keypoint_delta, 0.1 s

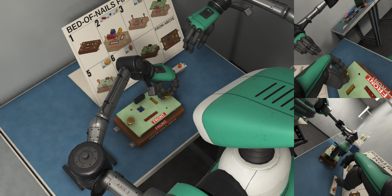R 145 1014 984, -28 93 -25, -69 -37 -62, 38, tips 15 20 124, 24 73 126, 6 74 125, -10 40 66, -21 39 60. L 46 1084 844, 5 100 3, -88 6 -47, 16, tips 21 -32 124, 23 -65 125, 5 -61 124, -10 -42 56, -22 -41 51. Camera 1156, -1 80 61, 100 1 0

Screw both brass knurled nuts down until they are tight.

R501500500502501502496498497t500500500i500500500m499501500r500500500l501500499 L503501500512500507489502487t489478492i499512496m501507497r500499499l500500500
